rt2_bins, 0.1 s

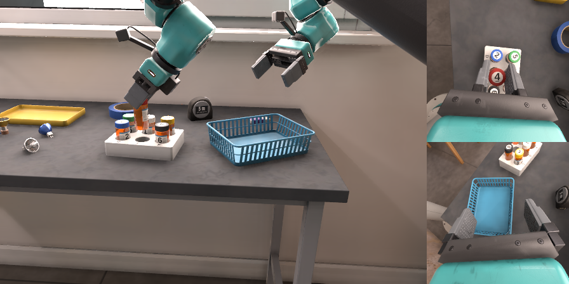R 744 -189 169, -4 83 -56, 100 6 1, 94. L 819 134 135, 46 45 -76, 70 -71 0, 31. Camera 111 393 335, 77 -50 -38, -54 -84 2

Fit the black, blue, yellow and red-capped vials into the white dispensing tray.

0 128 128 128 128 128 128 1 128 128 124 128 128 128 200
